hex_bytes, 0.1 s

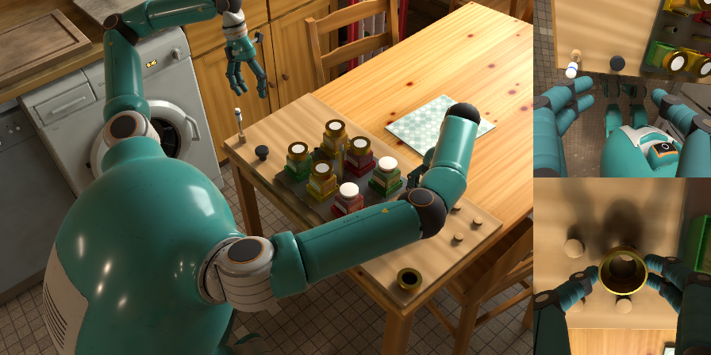R 292 963 797, -23 97 -12, -69 -7 73, 48, tips 0 -33 146, 12 32 147, -12 32 147. L -128 778 1051, 12 96 -24, 71 -25 -66, 64, tips 0 41 145, 12 -40 147, -12 -40 147. Base. Camera 1747, -8 73 68, 99 11 0

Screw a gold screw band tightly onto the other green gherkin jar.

7FB7FF7F1800800800C118008297EF8007DE7F28007D87F281D8F27E771B7A977D7C9800800800800800800800800800800800800
